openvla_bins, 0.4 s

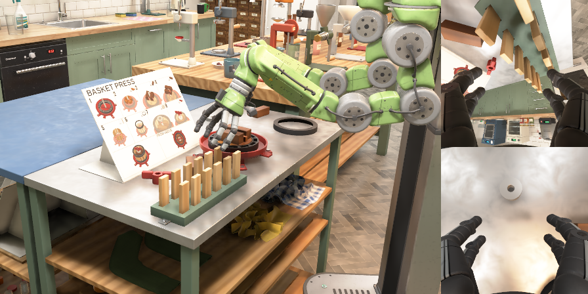R 52 -172 1988, -36 74 57, 64 -25 73, 102, tips 18 -59 147, 18 59 147, -18 59 147, -18 -59 147. L -29 -28 1397, -52 85 9, 41 33 -85, 102, tips 18 59 147, 18 -59 147, -18 -59 147, -18 59 147. Base. Camera 630, 2 -93 -36

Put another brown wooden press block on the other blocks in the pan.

131 119 163 139 91 129 206 128 128 128 128 128 128 128 128 128 128 128 128 128 128 128 128 128 128 206 128 128 128 128 128 128 128 128 128 128 128 128 128 128 128
